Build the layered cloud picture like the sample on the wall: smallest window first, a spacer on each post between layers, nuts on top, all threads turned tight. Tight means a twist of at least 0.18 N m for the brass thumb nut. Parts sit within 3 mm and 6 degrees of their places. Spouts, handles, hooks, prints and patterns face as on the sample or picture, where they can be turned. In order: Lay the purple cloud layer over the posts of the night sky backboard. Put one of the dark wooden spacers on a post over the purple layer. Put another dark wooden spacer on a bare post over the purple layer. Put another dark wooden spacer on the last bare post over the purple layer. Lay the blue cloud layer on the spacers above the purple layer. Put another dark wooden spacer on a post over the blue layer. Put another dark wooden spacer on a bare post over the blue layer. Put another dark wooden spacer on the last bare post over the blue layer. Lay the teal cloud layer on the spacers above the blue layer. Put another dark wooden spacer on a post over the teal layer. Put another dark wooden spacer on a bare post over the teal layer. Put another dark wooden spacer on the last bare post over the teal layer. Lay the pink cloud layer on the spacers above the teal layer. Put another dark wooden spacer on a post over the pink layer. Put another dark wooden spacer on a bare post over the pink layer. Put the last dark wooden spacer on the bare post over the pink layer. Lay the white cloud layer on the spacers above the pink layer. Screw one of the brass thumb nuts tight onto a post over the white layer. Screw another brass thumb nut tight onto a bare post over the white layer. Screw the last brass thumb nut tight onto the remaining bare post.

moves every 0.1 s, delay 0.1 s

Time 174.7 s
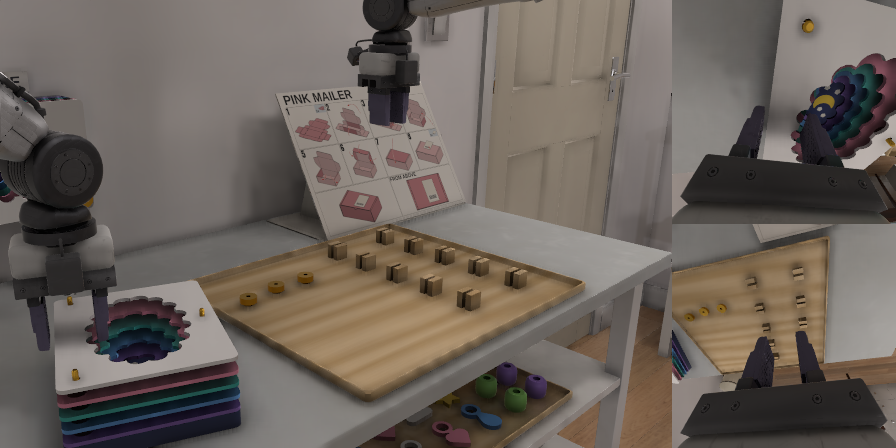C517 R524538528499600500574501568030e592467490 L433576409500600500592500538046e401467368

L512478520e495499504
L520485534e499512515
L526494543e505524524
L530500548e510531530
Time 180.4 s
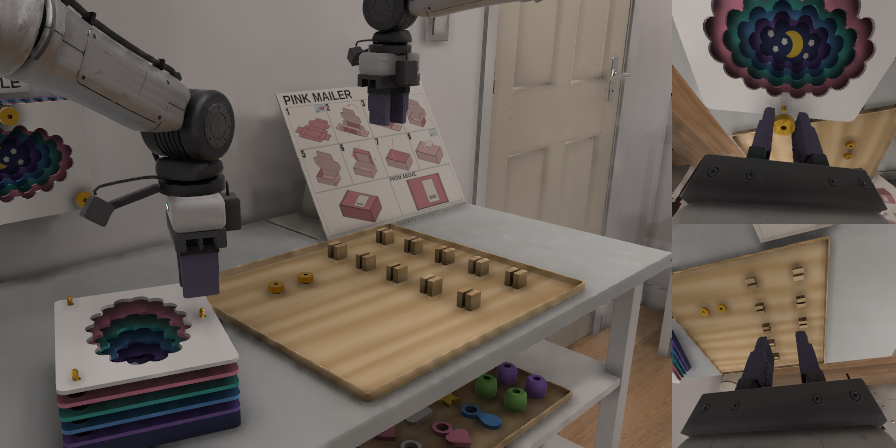C517 R524538528499600500574501568030e592467490 L464568421500600500468500595025e433478359

L500505501
L500505500
L500505500
L500505500
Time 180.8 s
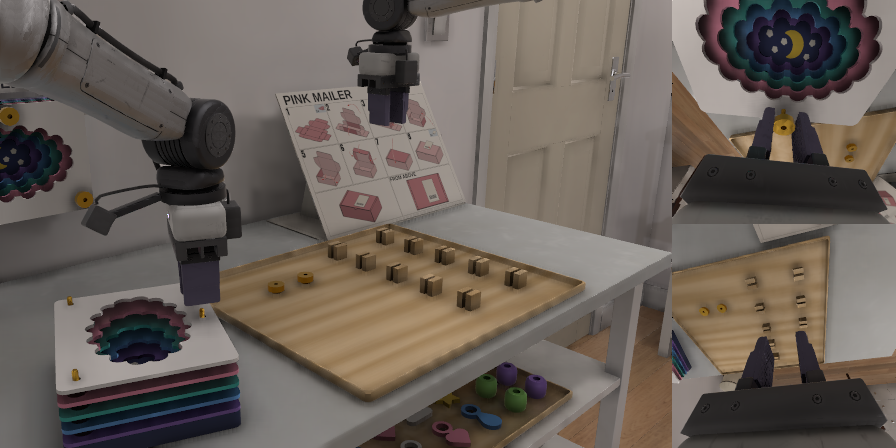C517 R524538528499600500574501568030e592467490 L464571421500600500468500595025e434479360

L500505500
L500506500
L500506500
L500505500
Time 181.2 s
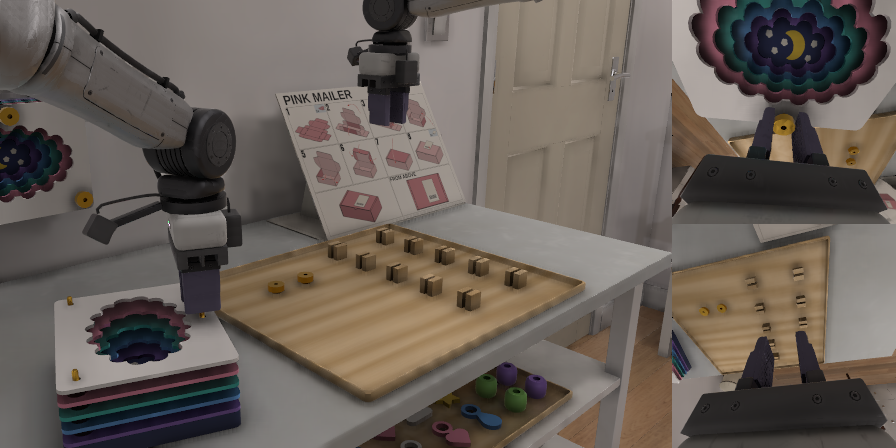C517 R524538528499600500574501568030e592467490 L464573421500600500468500595025e434480361

L500504500
L500503500
hold
hold
L500502500500511500500e491502505
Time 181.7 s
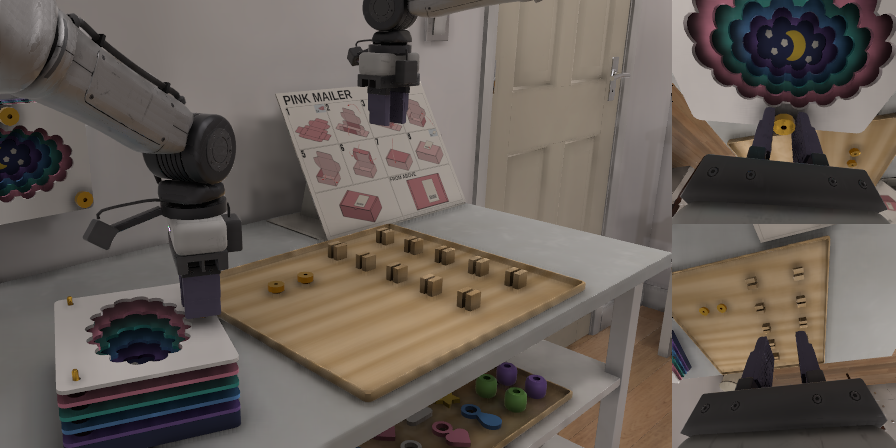C517 R524538528499600500574501568030e592467490 L464574421500600500468500595025e435481361

L500502500500523500500
L499502500500538500500
R500500500 L499502500500549500500e477502515
L499502500500554501500
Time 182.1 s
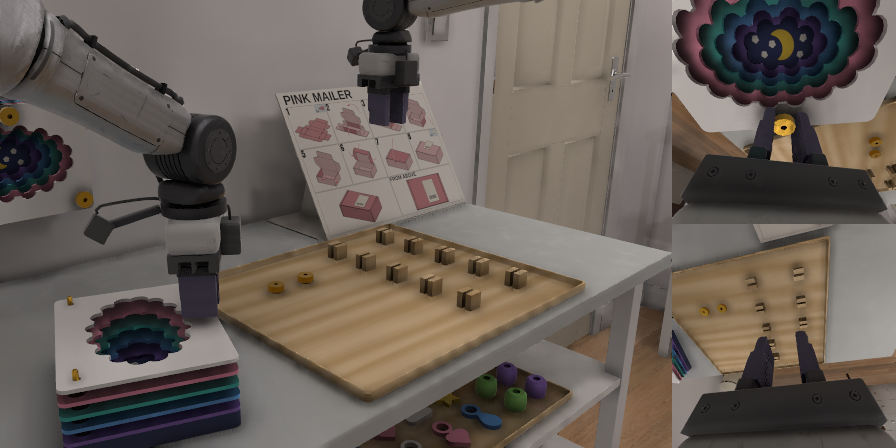C517 R524538528499600500574501568030e592467490 L464574421501600500507500600024e427481365

L499502500500555501500e475502519
L499502500500556500500
L499502500500556500500
L499502499500556500500e477503522
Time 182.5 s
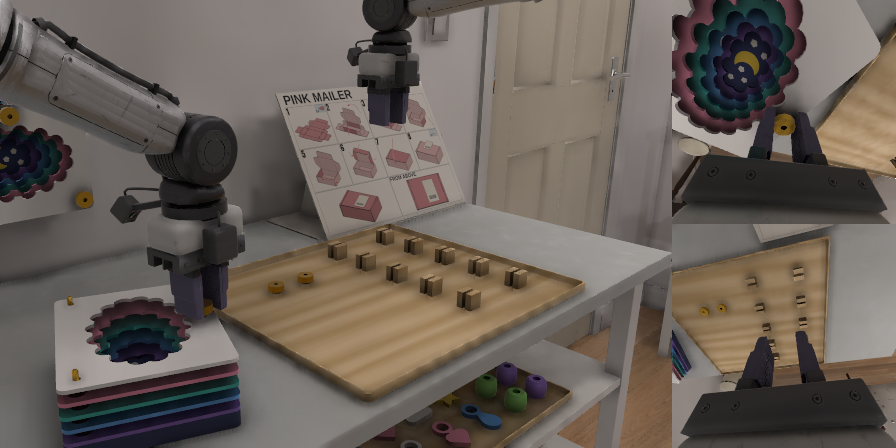C517 R524538528499600500574501568030e592467490 L464574421500600500568500573024e420482371

L499502499500556500500
L499502499500556501500e478502526
L499502499500556501500
L499502499500556500500e480501530
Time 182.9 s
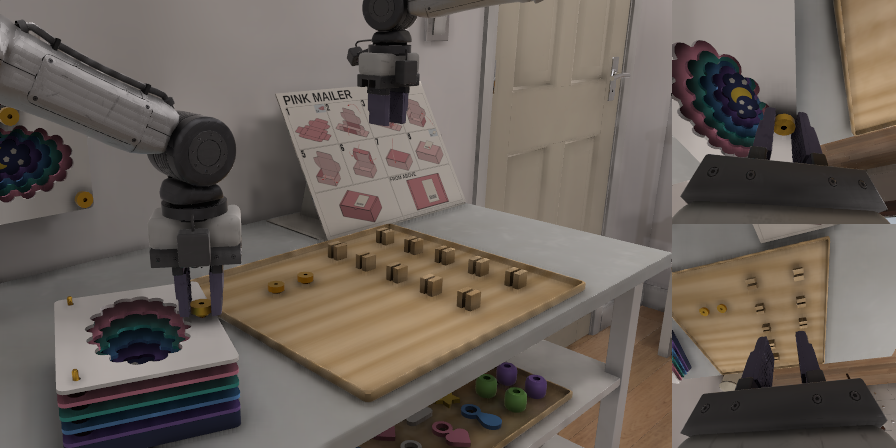C517 R524538528499600500574501568030e592467490 L464574421500600500600500503024e411483380

L499502499500556500500
L499502499500555501500e489501520
L499502499500555501500e498501504
L499502499500556500500e501500498
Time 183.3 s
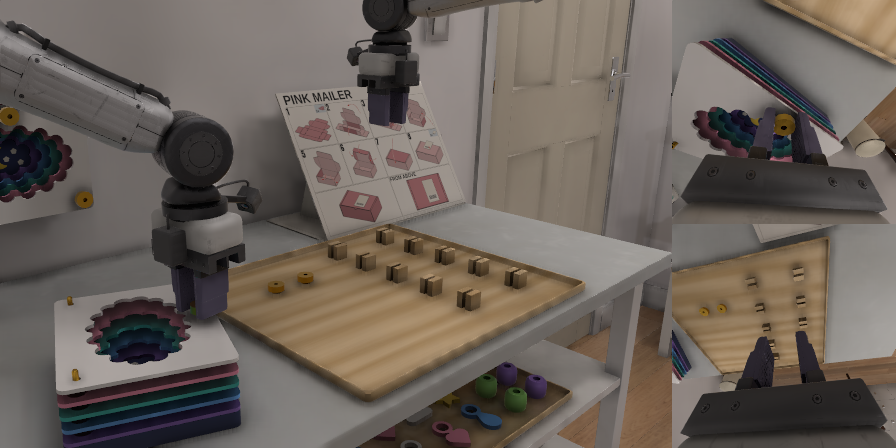C517 R524538528499600500574501568030e592467490 L464574421500600500572500431024e404483390

L498502499500556500500e501500500
L498502499500556501500e500500502
L498502499500555501500e499501502
L498502500500556501500e499501502
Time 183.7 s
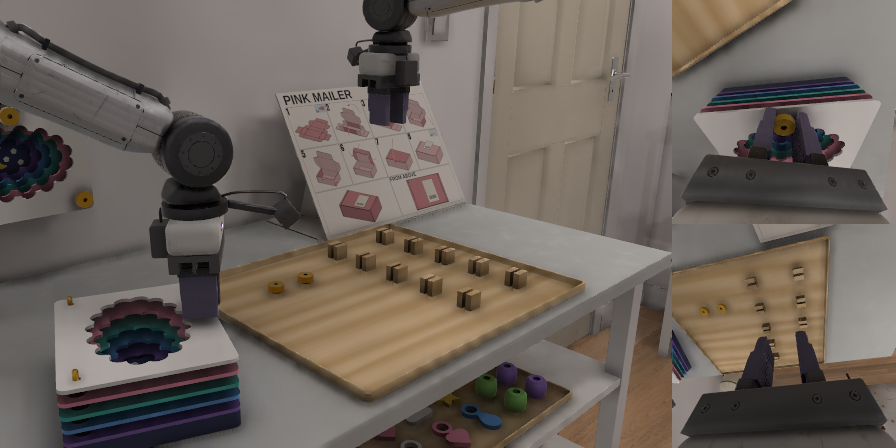C517 R524538528499600500574501568030e592467490 L465575421500600500501500400023e404483390

L498502500500556500500e501500499
L498502500500556500500e501500499
L499502500500556501500e500500501
L499502500501556501500e499501503
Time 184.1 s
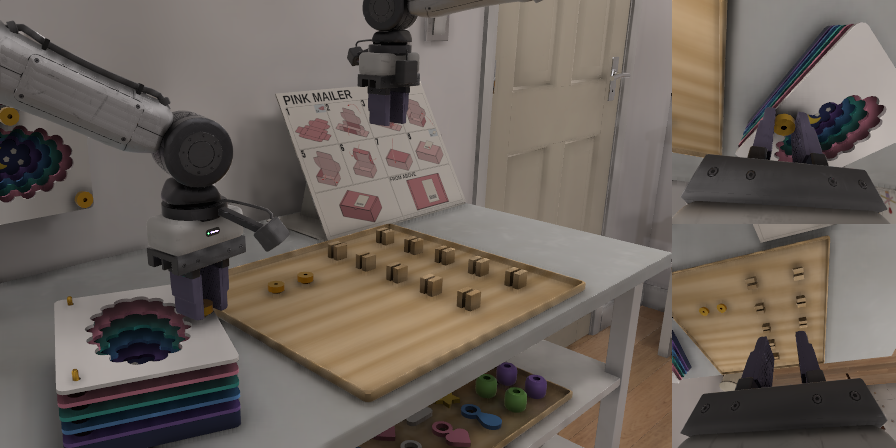C517 R524538528499600500574501568030e592467490 L464575421501600500430500429023e404483390

L499502500500556500500e500500500
L499502500500555500500e501500498
L499502500500554500500e500500501
L499502500500545500500
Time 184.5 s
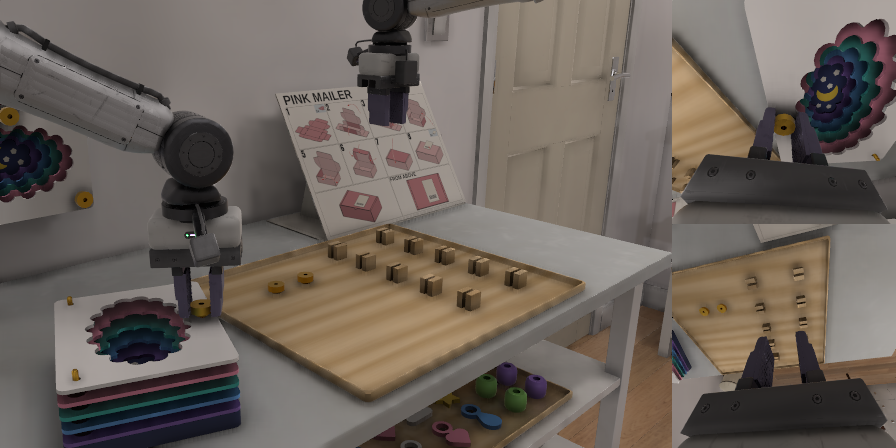C517 R524538528499600500574501568030e592467490 L464575421500600500400500500023e404483390

L499502500500533500513
L499502500500517500500
L499502500500503500500
L499502500500489500500
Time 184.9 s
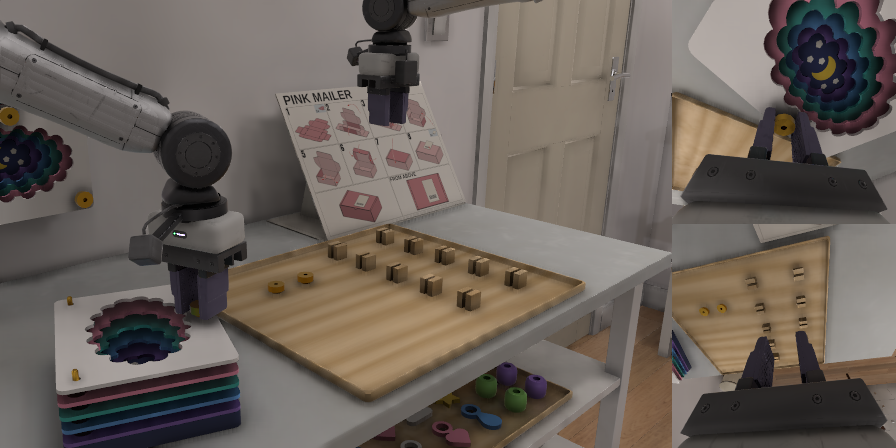C517 R524538528499600500574501568030e592467490 L464575421500600500412500547023e401483395

L500501500500477500500
L501500499500463500500
L500499499500452500500
L500499500500447500500
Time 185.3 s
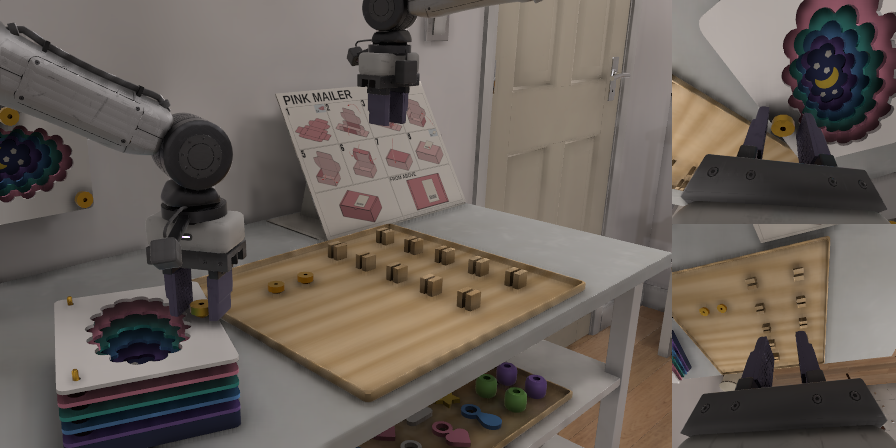C517 R524538528499600500574501568030e592467490 L464575421500600500402500517036e404483389

L500500500500446500500
L500500500500445500500
L500500500500446500500
L500500500500446501500
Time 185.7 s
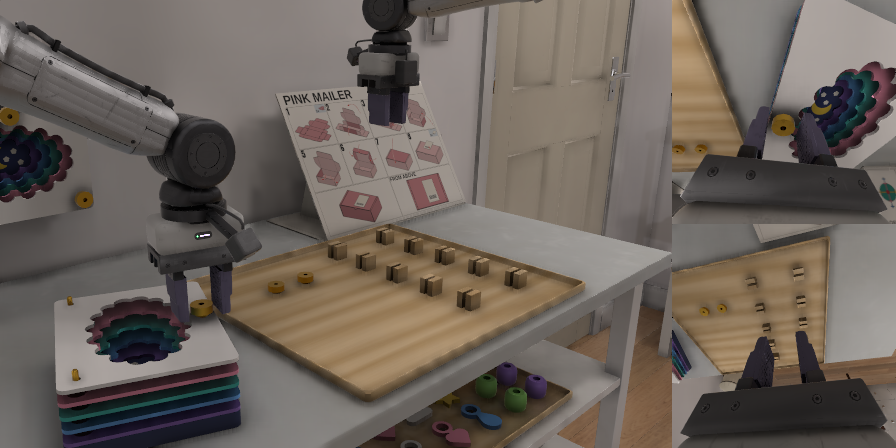C517 R524538528499600500574501568030e592467490 L464575421500600500418500443036e413483378

L500500500500446501500
L501500500501446500500
L500500500501446500500
L500500500500446500500
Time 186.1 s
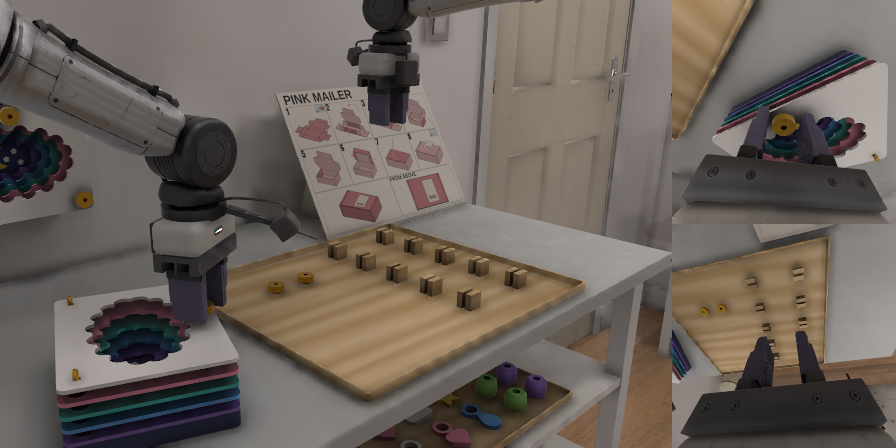C517 R524538528499600500574501568030e592467490 L464575421500600500482500402036e422482369

L500500500500446500500
L500500500500446500500
L500500500500446500500
L500500501500446500500
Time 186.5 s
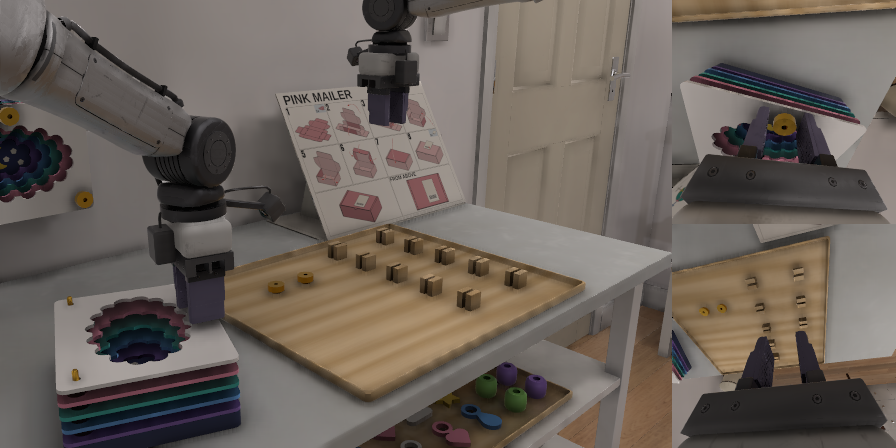C517 R524538528499600500574501568030e592467490 L464575421500600500557500418036e433481362

L501500500500445500500
L501500500500446501500
L500500500500446501500
L500500500500446500500e534497495
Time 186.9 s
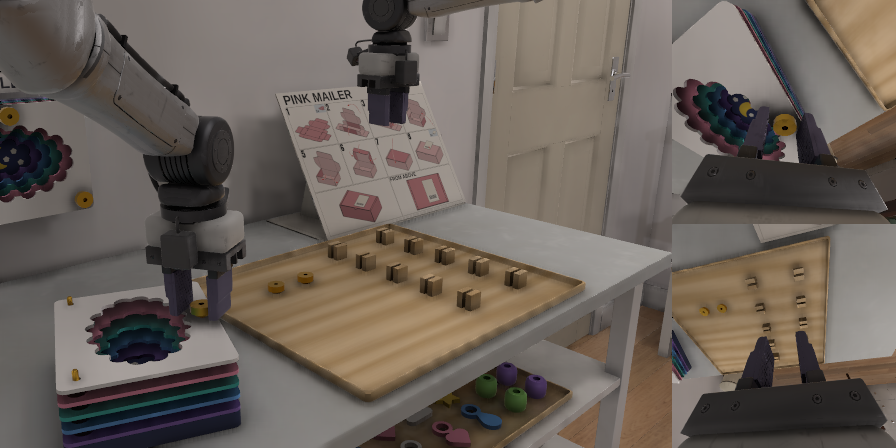C517 R524538528499600500574501568030e592467490 L464575421500600500600500491036e450480357

L500499500500446500500
L500500500500446500500
L501500500500446500500
L500500500500446500500
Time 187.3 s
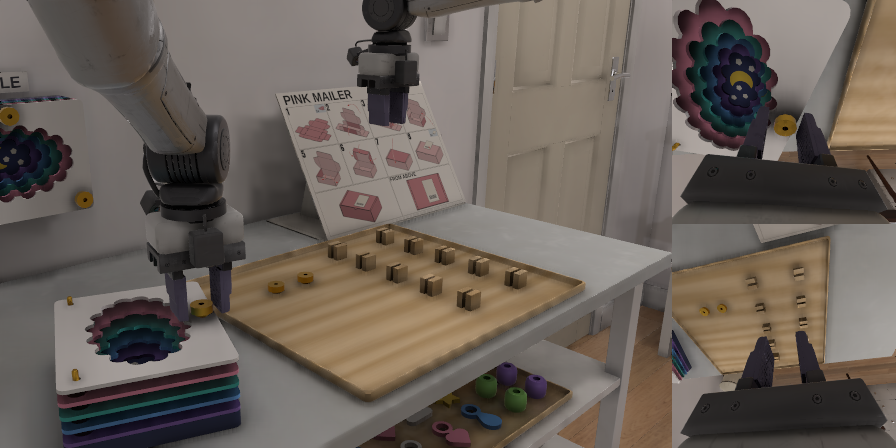C517 R524538528499600500574501568030e592467490 L464575421500600500582500557036e462479356

L500500501500446500500
L500500501500446500500
L500500500500446500500e549496518
L500499500500446501500
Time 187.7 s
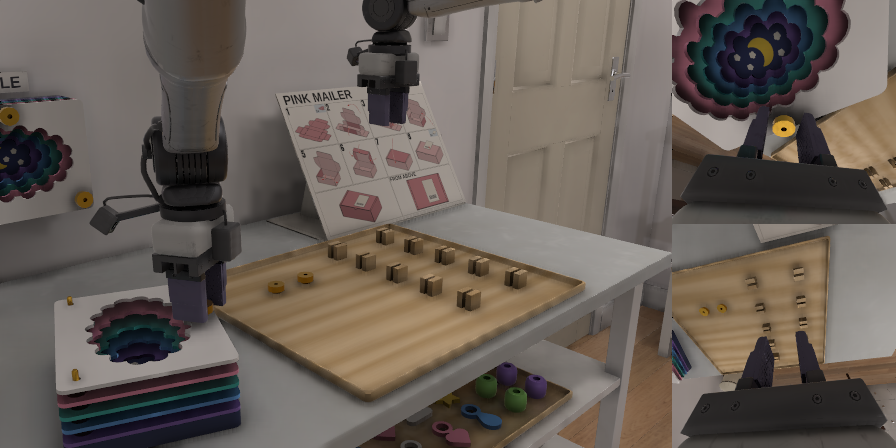C517 R524538528499600500574501568030e592467490 L464575421501600500518500598036e483477361

L500499500500446501500
L501500501500447500500e545496534
L500500501500447500500
L499500500499446500500
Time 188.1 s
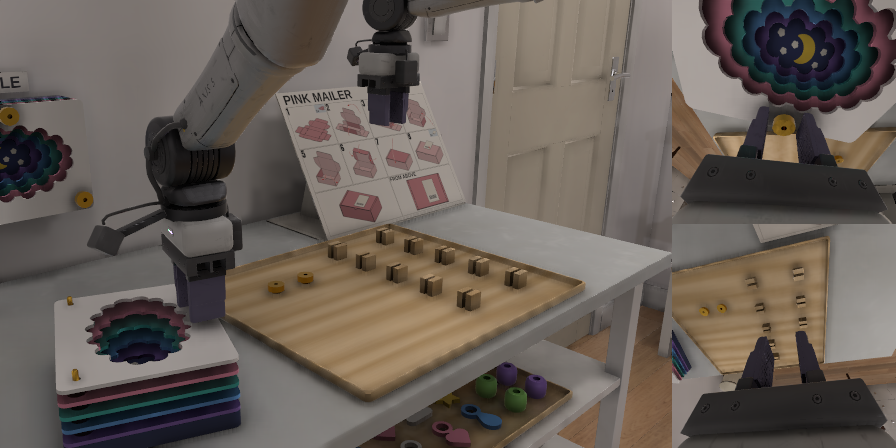C517 R524538528499600500574500568030e592467490 L464575421500600500443500582036e503475372

L500500500500446500500e536496548
L500500501500447500500e525497540
L500500500499448500500e512498521
L500500500499457500500e503499506
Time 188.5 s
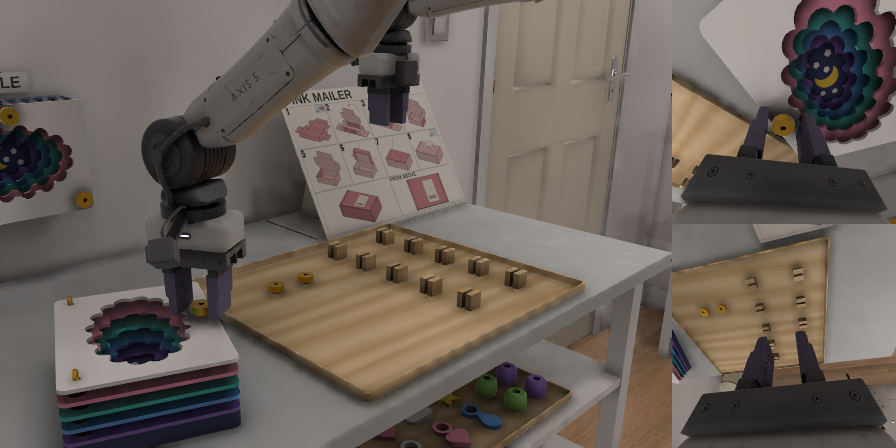C517 R524538528499600500574500568030e592467490 L464575421501600501402501518036e517474390

L499500500500469501464e499500499
L499500501500484501500
L500500501500496500500
hold
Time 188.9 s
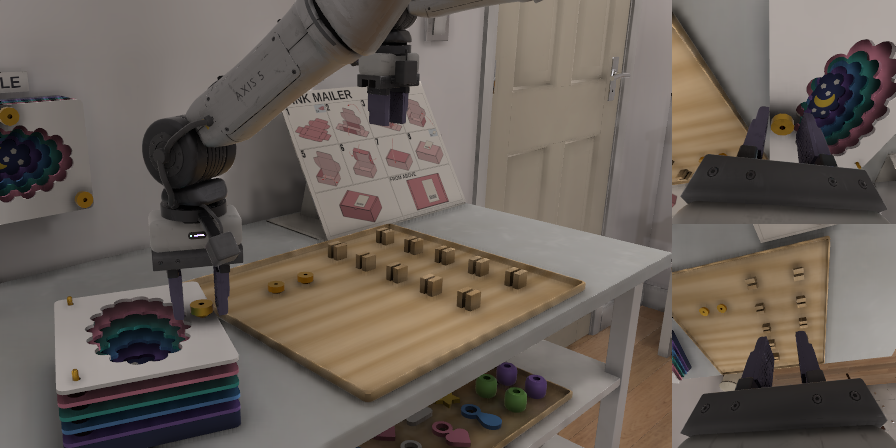C517 R524538528499600500574501568030e592467490 L464575421500600500404500471036e518474392

hold
hold
hold
hold
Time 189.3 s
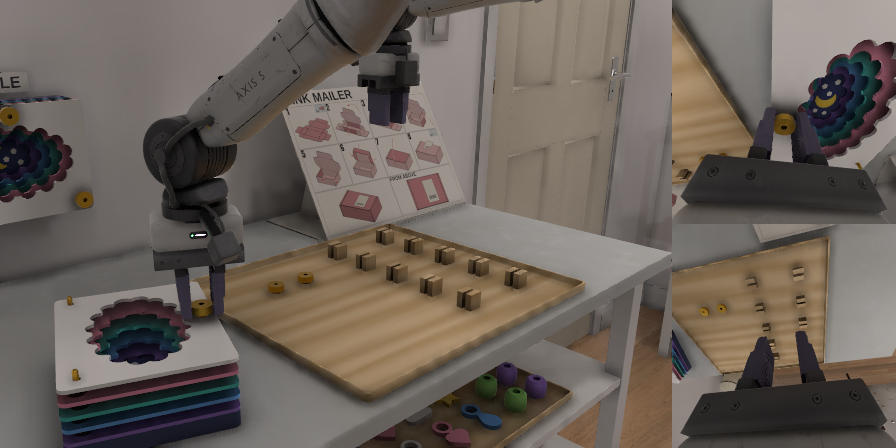C517 R524538528499600500574501568030e592467490 L464575421500600500404500472024e518474392

hold
L499500500500511500500e493501486
L499500500500524500500
L499500500500538500500
L499500500500548500500e466503456
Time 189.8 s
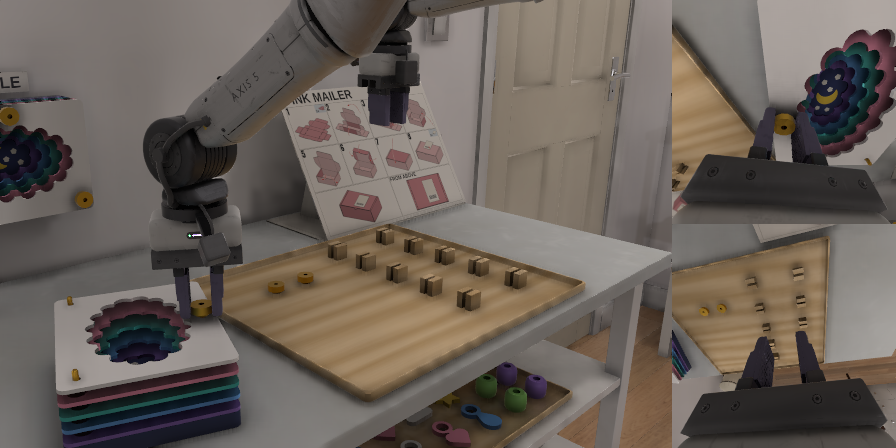C517 R524538528499600500574501568030e592467490 L464575421500600500401500487023e515474387

L499500500500554500500
L499500500500556500500
L499500500500555500500e452505464
L499500500500555500500
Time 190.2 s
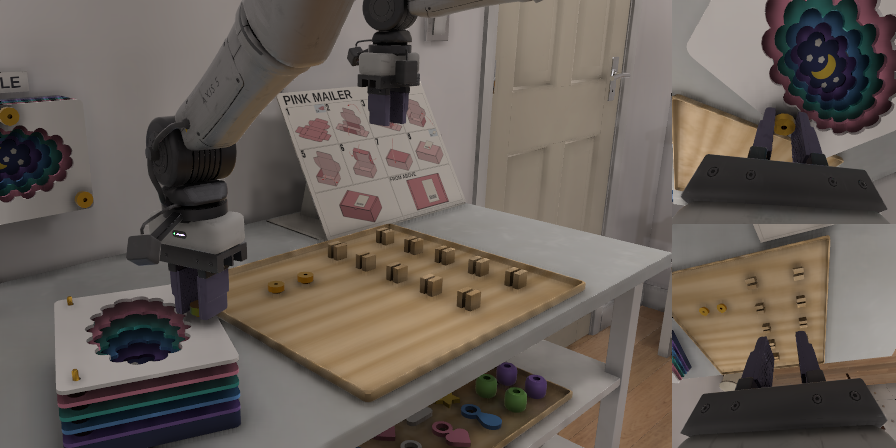C517 R524538528499600500574501568030e592467490 L464575421500600500417500556023e500476370

L499500500500555500500
L499500500501556500500e446504479
L499500500501556500500
L499500500500555500500
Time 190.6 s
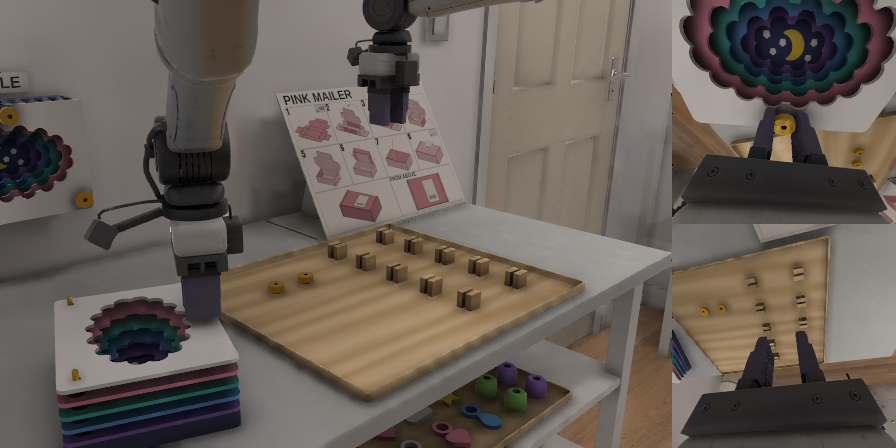C517 R524538528499600500574501568030e592467490 L464575421500600500481500598023e479478359

L499500500500555500500
L499500500500555500500e452504498
L499500500500556500500
L499500500500555500500
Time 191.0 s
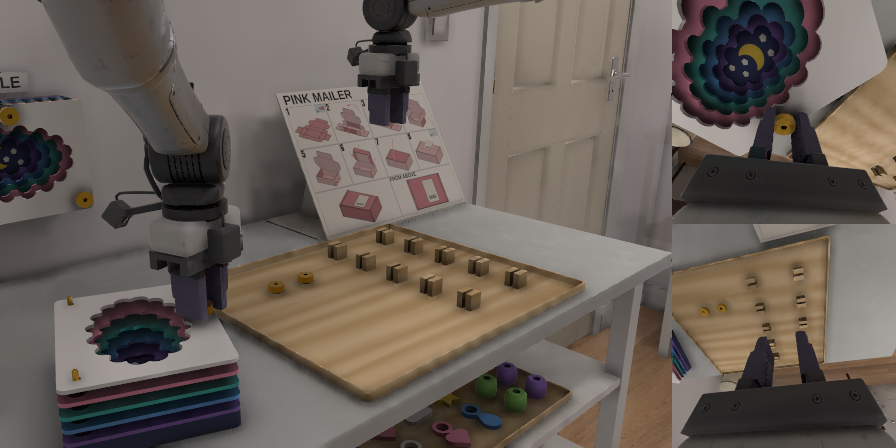C517 R524538528499600500574501568030e592467490 L464575421500600500564500577023e455480356

L499500500500555500500
L499500500500555500500
L499500500500555500500
L499500500500555500500
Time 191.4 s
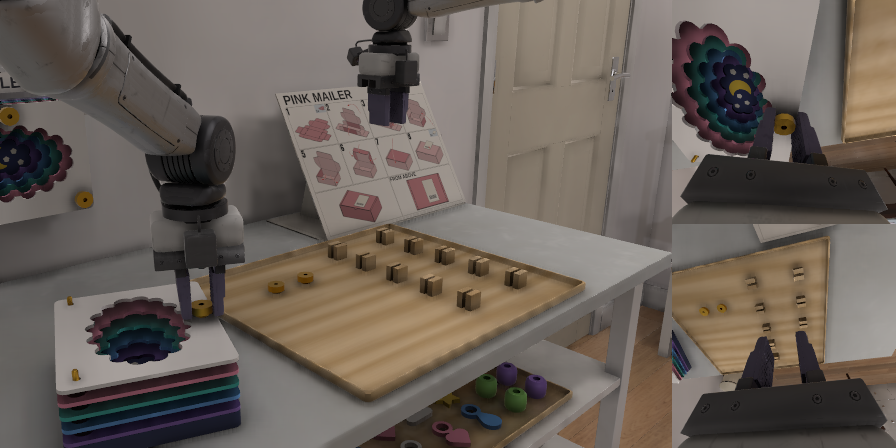C517 R524538528499600500574501568030e592467490 L464575421500600500598500519023e444481358

L499500500500555500500e466502514
L499500500500556500500
L499500500500555500500
L499500500500555500500
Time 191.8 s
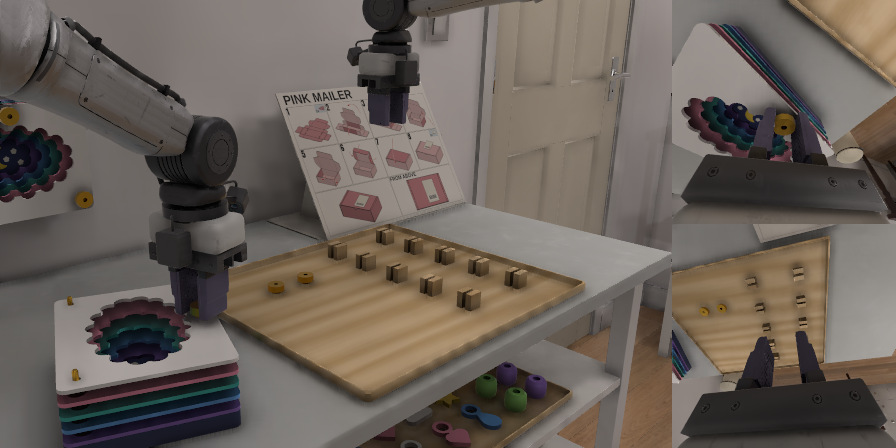C517 R524538528499600500574501568030e592467490 L464575421500600500583500444023e431481364

L499500500500555500500
L499500500500555500500
L499500500500555500500
L499500500500555500500
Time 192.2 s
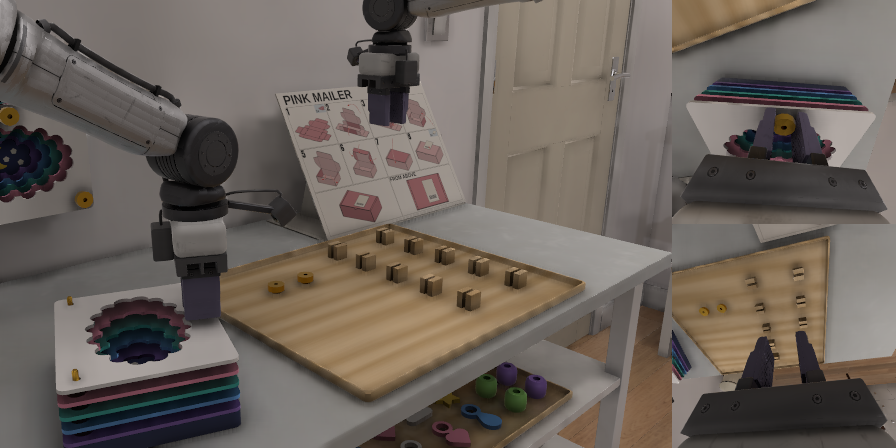C517 R524538528499600500574501568030e592467490 L464575421500600500518500402023e421482370

L499500500500555500500e476501524
L499500500500555500500
L499500500500555500500
L499500500500555500500
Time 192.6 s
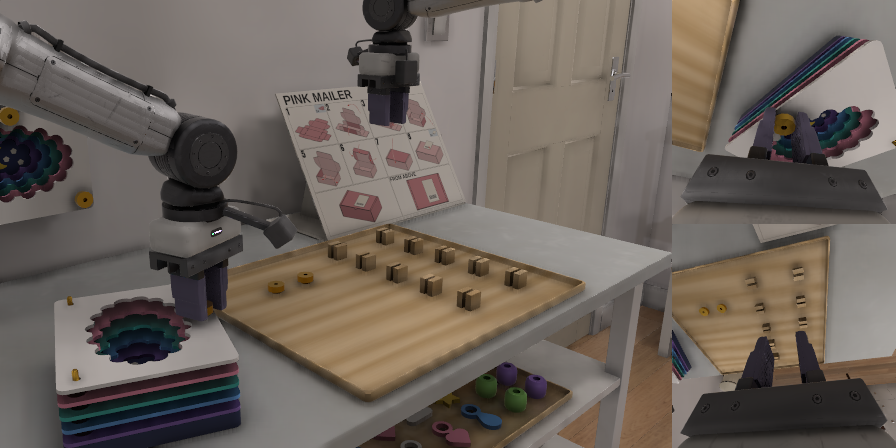C517 R524538528499600500574500568030e592467490 L464575421500600500436500423023e409483382

L499500500500555500500
L499501499500555500500e486501523
L499501499500555500500e493500512
L499501499500553500500e498500504
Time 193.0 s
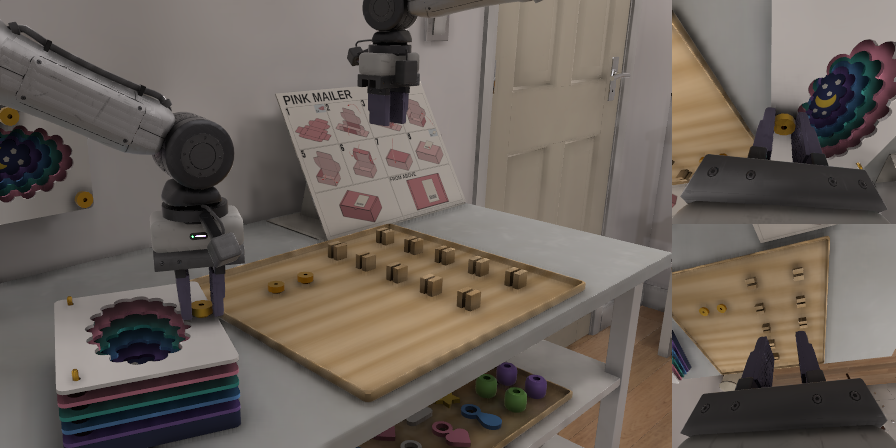C517 R524538528499600500574500568030e592467490 L464575421500600500402500482023e404483390

L499501499500544500500e497500506
L499500499500532500513
L499500499500517500500
L499500499500502500500
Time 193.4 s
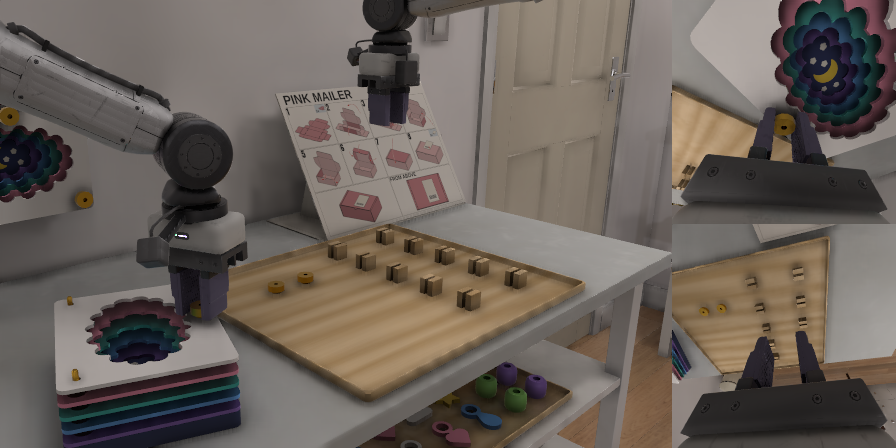C517 R524538528499600500574501568030e592467490 L464575421500600500410500543023e402483393

L499500499500488500500
L499500499500476500500
L501500500500463500500
L501500501500452500500
